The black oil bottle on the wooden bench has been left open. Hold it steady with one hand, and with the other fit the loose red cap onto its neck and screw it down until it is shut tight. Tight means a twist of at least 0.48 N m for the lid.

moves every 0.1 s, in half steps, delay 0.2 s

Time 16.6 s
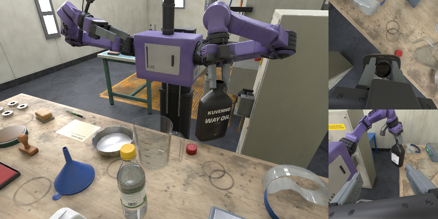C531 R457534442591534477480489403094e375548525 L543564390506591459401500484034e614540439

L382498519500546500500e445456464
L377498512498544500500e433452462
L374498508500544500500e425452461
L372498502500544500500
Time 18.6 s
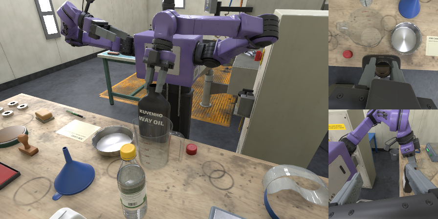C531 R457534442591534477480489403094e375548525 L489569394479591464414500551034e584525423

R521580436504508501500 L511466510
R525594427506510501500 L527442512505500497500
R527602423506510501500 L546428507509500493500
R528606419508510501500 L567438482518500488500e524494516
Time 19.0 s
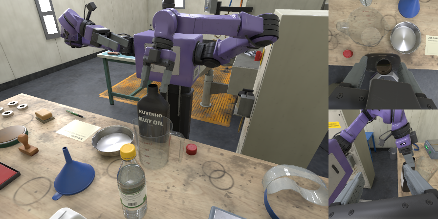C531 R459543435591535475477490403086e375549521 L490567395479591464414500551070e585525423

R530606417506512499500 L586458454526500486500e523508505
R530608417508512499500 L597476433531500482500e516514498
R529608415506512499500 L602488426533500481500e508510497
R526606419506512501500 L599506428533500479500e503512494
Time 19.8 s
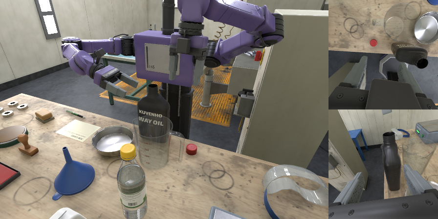C531 R469578409587537468467498406086e380557499 L516557381494599491414499551070e590526425

L520622487505500495500e520554485
L508626497e520558485
R498500502 L504626501e518556486
L500622500e514550488
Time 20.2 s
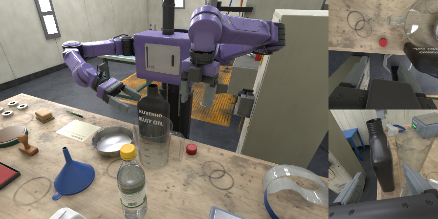C531 R471586402586538466464500407086e383560494 L524574375499600500414499551070e592532423

L500616500
L500596500
L500574502
L500542502
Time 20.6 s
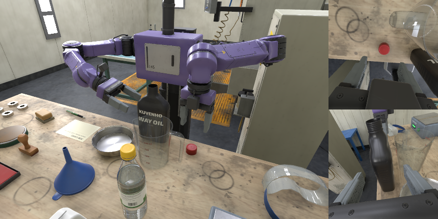C531 R471586402586538466463500407086e383560494 L524595375500600500414500551070e595541421

L500520502
hold
hold
hold
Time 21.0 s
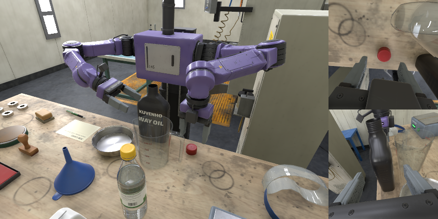C531 R471586402586538466463500407086e383560494 L525605375500600500414500551070e595544420

R515506494 L500512500
R532512488 L498528500
R553522481500502500500 L498546500
R566528475 L496554497
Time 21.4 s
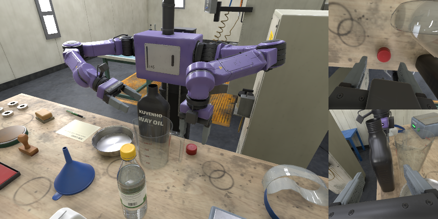C531 R472586402586538466463500407086e383560494 L524606375500600500414500551070e595544420

R564528477 L498554500e499524494
R555524482 L498546500
R543518484 L498538500
R534514487 L498530500
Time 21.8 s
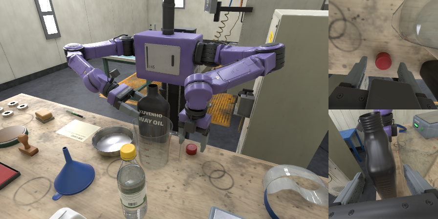C531 R483591398586538465463500407086e387562487 L524615375500600500414500551070e595547419

R522510491 L500520500
hold
hold
L500500502
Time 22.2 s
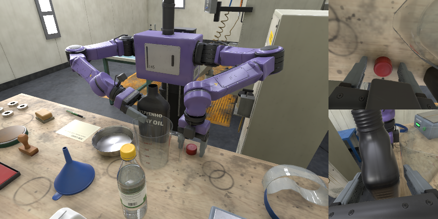C531 R488593396586538465462500407086e391563482 L524619375500600500414500551070e594549418

R500498502500500500460 L500500502500500500460
R500498500500500500460 L500500502500500500460
R500500500500500500460 L500500500500500500460
R500500500500500500490 L500500500500500500490
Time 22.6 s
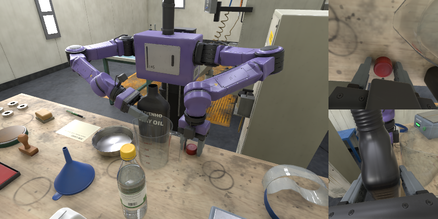C531 R488593396586538465462500407060e391563482 L524620375500600500414500551039e594549418

R500500500500500500490 L500500500500500500490
R500500500500500500490 L500500500500500500490
hold
hold
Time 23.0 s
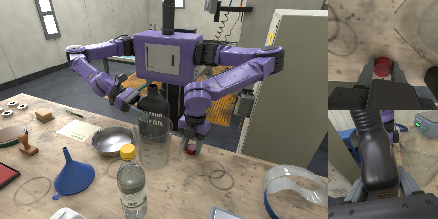C531 R488593396586538465462500407060e391563482 L524620375500600500414500551039e594549418

hold
hold
L500480500500494500500
L500456500500486500500
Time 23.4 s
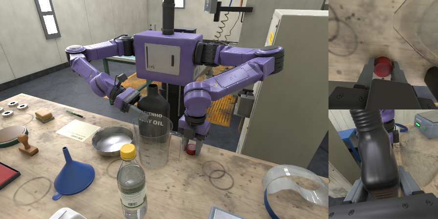C531 R488593396586538465462500407060e391563482 L524620375500600500414500551039e594549418

L500422500500474500500
L500398502500464500500e501462510
L498380502500456500500e496452512
L493372503502454500500e490448511
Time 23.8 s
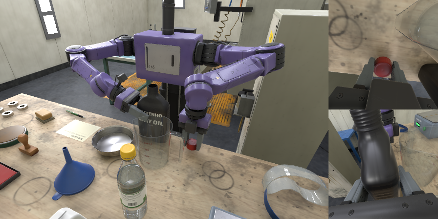C531 R488593396586538465462500407060e391563482 L524612375500600500409500542039e595547419

L487370508502452500500e482444510
L478372511502452500500
L467376517500452498500
L458378522500452498500
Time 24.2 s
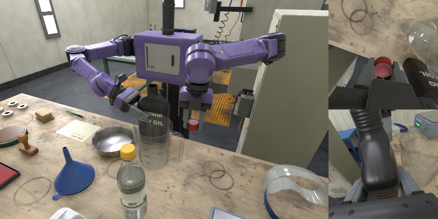C531 R488593396586537465462500407060e391563482 L523590376499600500401499516039e594539421

L449382529500452500500e449426517
L441388532500452500500e445430518
L434398537500452500500
L425412540500452500500
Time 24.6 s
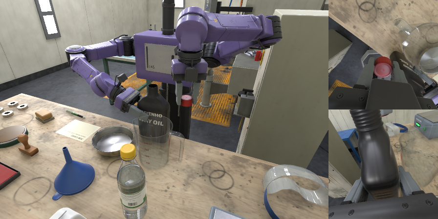C531 R488593396586537465462500407060e391564482 L515570380500600500401500488039e587526424

L414434546500454500500
L410456550500456500500e426452522
L419476545500462500500
L434488537500472502500
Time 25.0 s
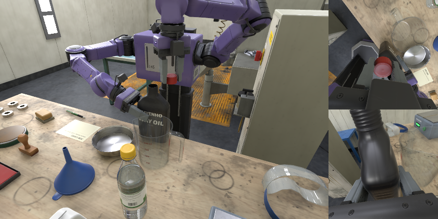C531 R488593396586537465462500407060e391563482 L502556386500600500408500461039e576515427

L458494522500484502500
hold
hold
hold
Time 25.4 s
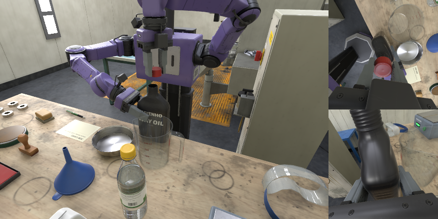C531 R488593396586537465462500407060e391564482 L492553392500600500415500447039e566509430

hold
L495516505
L492530513
L489540517
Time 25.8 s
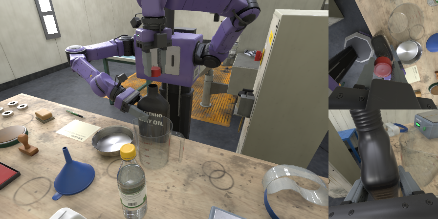C531 R488593396586537465462500407060e391564482 L492553392500600500415500447039e566509430

L490538515e503510490
L493532509e504510488
L495526505
L498524502
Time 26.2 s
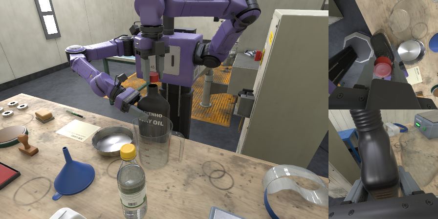C531 R488593396586537465462500407060e391564482 L490560395500600500415500447039e566510430

L500522502
L500520500
L500518500
L500514500
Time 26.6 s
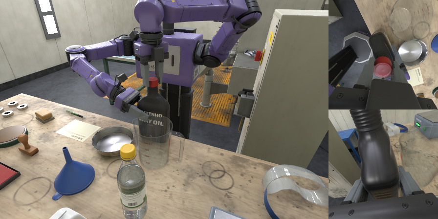C531 R488593396586537465462500407060e391563482 L489564395500600500415500447039e567511428

hold
hold
hold
L500506500
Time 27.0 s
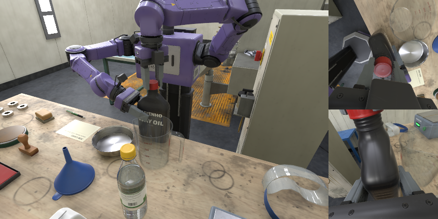C531 R488593396586537465462500407060e391563482 L490566395500600500415500447039e567512428

L500510500
L500516500
L500516500500504500500
L500512500500526500500e506516487
L500506500500556500500e507526479
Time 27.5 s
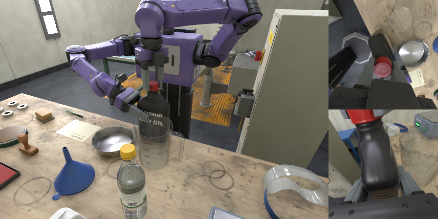C531 R488593396586537465462500407060e391563482 L490567395500600500415500447039e567512427

L500506500500590500500
R502500500500500500500 L500506500500612500500e511542469
L500506500500624500500
L500506500500628500500e507548469
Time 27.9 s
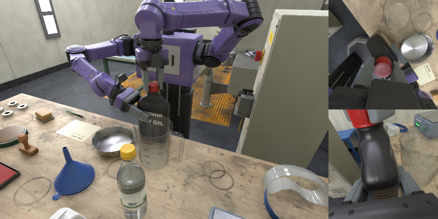C531 R488593396586538465462500407060e391563482 L490568395500600500404500470039e568515425

R500500500 L500506498500630500500
L500506498500632500500e502550470
L500506498500632500500
L502506498500632500500e496550471
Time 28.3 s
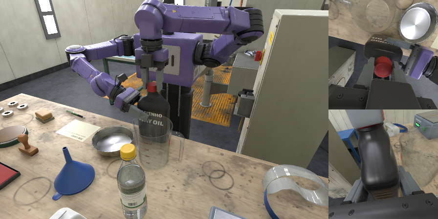C531 R488593396586537465462500407060e391563482 L489568395500600500409500542039e569522420

L502504498500630500500
L502504498500630500500e495548477
L502504498500630500500
L502504498500632500500e489550478
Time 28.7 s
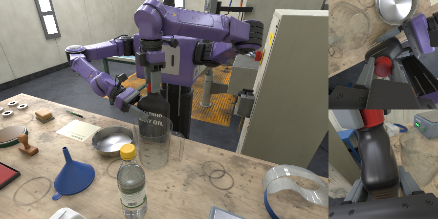C531 R488593396586537465462500408060e391563482 L489568395499600500463500593039e569530416

L502504498498632500500
L503504496498632500500
L503504496498630500500
L503504496498630500500
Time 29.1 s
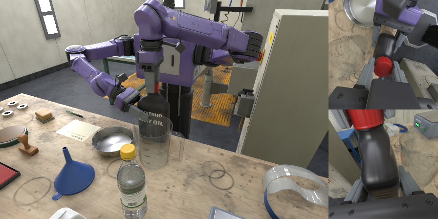C531 R488593396586537465462500408060e391563482 L489568395499600501537500593039e568538412

L501504496498630500500e493524493
L501504496498632500500e493514495
L501502496498632500500e500502500
L501502496498630500500e502500500
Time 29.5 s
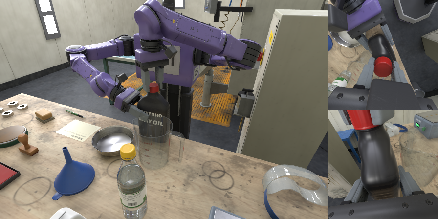C531 R488593396586537465462500408060e391563482 L489568396500600501591500542039e567543411

L501502496498622500500
L501502496500612500500e500506498
L501502496500596502500e504500501
L501502496500580502500
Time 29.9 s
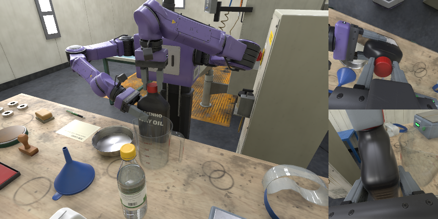C531 R488593396586537465462501408060e391564482 L490568396501600500595500469039e566543410

L500502498498564502500
L500502498498552502500e502498500
L499502496500536500500
L498502498500522500500
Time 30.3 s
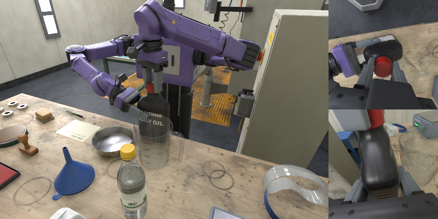C531 R488593396585537464461501408060e391563482 L490569395500600500570500428039e566543410

hold
L500502498
hold
hold
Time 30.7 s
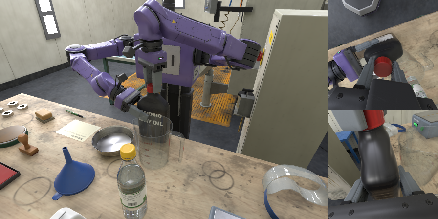C531 R488593396585537463460501408060e391563483 L490569395500600500560500420039e567542411

R502500502498494502526
hold
hold
hold
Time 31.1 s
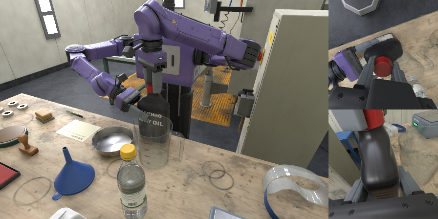C531 R488593396585538463460501408062e391563483 L490569395500600500559500419039e567542411

R493496503 L502490500
R481492507 L506472501500496500500
R459482516e476488529 L525462506500486500500
R440472526e465486543 L553464512500474500500
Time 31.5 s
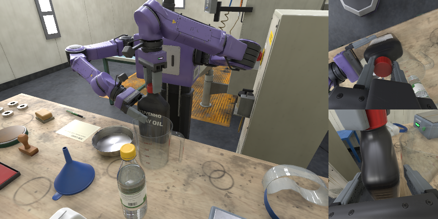C531 R488593396586538465462500408086e391563482 L490569395501600500557500418039e567542411

R426466534e459484559 L575476515498462500500
R420464537e461488559 L585486512500456500500
R424466533e465492558 L584492504500454500500
R436472525e475492545 L578496495502454500500
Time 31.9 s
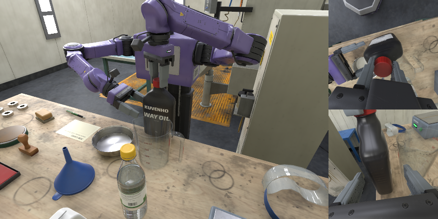C531 R479589399586538464462499408086e386561489 L497564396500600500567500426039e573538413

R457482518e483496532 L573498486500452500500
R478490511e491498517 L568498480500452500500
R493496505e497498508 L565498471500452500500
L562498463500454498500
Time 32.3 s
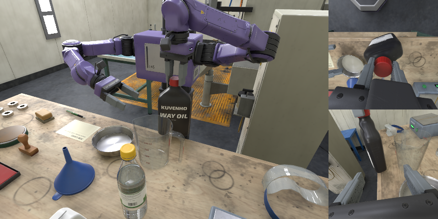C531 R468585404586538464462499408086e381560497 L510563396500600500584500446039e586537417

L557496454500454498500
L554496449500454498500
L553498443500452500500
L554498435500454500500
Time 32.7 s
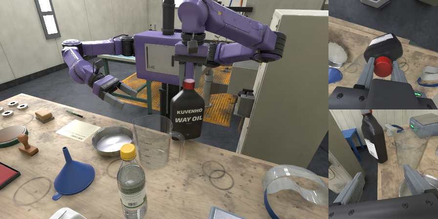C531 R467584405586538465462500407086e381559498 L521563390500600500596500471039e593538421

L555498427498454500500
L556498419498454500500
L555498415498454500500e495506493
L553498415500456500500
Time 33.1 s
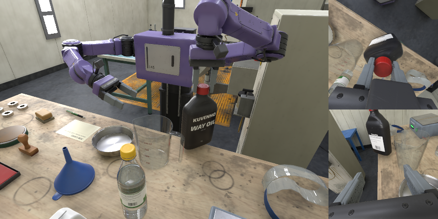C531 R467584405586538465462500407086e381559498 L530563380500600501600500499039e595538422

L545506428500464500500
L530518450498476500500
L516526472
L505528491498496500500
